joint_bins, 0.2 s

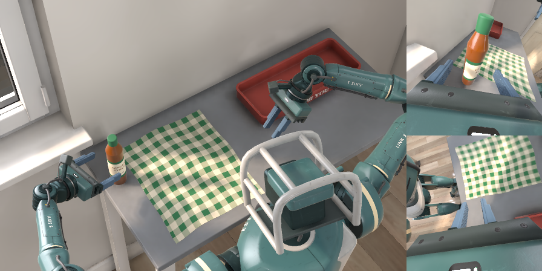R joints 147 67 -121 118 -41 76 -40, 346 -192 208, 1 53 -85, 100 -5 -2, 30. L joints 108 60 -121 81 -3 56 -94, 550 231 117, 24 -91 -34, -97 -25 0, 93. Torso joints 260. Base. Camera -471 592 1686, 49 -33 -80, -56 -83 1

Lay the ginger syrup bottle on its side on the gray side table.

128 128 128 128 128 128 128 69 120 118 131 129 133 115 125 174 128 128 128 128
